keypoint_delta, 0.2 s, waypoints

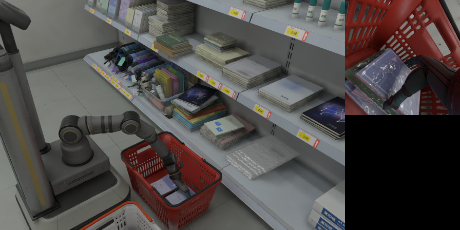R 54 1277 1123, -3 100 -7, 62 -4 -78, 81, tips 13 -18 99, 18 94 101, 3 94 103. Base. Camera 1378, 0 56 83, 100 0 0

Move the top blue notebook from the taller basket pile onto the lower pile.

R485485520501500498496501505t500523506i500482505m500490502
